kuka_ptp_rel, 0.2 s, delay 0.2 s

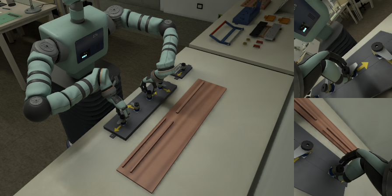R joints 73 62 -72 138 75 -114 138, 436 -155 57, 0 0 -100, 99 -16 0, 30, tips 12 18 104, 20 61 106, 5 61 106. L joints 91 37 -80 83 158 -112 -73, 438 57 56, 0 0 -100, 99 13 0, 29, tips 12 -19 104, 20 -60 105, 5 -61 105. Torso joints 180. Base. Camera 991 -681 795, -47 60 -65, 81 58 -5

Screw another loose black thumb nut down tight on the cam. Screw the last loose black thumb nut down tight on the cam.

R: PTP_REL {A1 -2.25, A2 6.63, A3 1.98, A4 -3.22, A5 0.55, A6 26.02, A7 -37.06}
R: GRIP(30.7)
L: PTP_REL {A1 -2.80, A2 6.94, A3 1.55, A4 8.30, A5 -9.87, A6 18.24, A7 13.20}
L: GRIP(30.2)
